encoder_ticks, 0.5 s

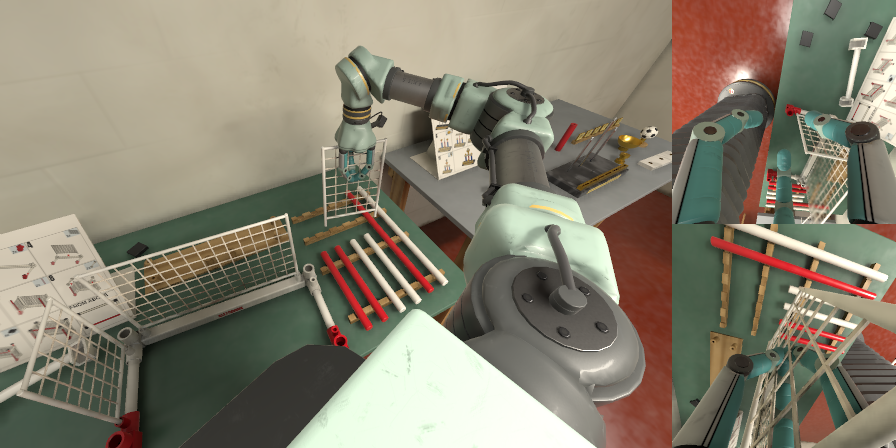R joints 90 70 -85 90 -129 117 10, 463 -498 288, 0 1 -100, -86 50 1, 0, tips 0 -5 146, 6 2 145, -5 3 147. L joints 101 63 -77 116 -128 137 27, 402 317 404, 0 1 -100, 91 41 0, 55, tips 0 36 147, 31 -18 147, -31 -18 147. Torso joints 409. Base. Head -44 46. Camera 81 -72 714, 50 -47 -73, -70 -72 -1
3071,2850,1083,3069,579,3378,2164,0,0,-5,146,6,2,145,-5,3,147,3196,2767,1166,3366,596,3612,2358,55,0,36,147,31,-18,147,-31,-18,147,409,0,0,2048,1547,2572

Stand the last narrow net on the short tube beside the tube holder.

3065,2854,1083,3052,587,3367,2149,24,0,15,133,-17,-11,126,22,-12,124,3200,2751,1169,3372,595,3620,2376,55,0,36,147,31,-18,147,-31,-18,147,409,-11,-42,1989,1547,2572
